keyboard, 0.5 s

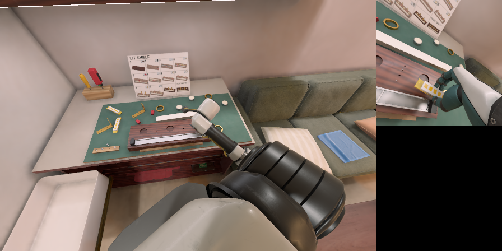R 85 597 474, 2 100 -9, 11 8 99, 20, tips 15 29 124, 24 63 126, 7 64 125, -10 43 56, -22 42 51. Base. Head -38 52. Camera 711, 0 79 61, 100 0 0

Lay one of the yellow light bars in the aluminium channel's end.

> a37 f30 s32 k2 q10 j1 x15
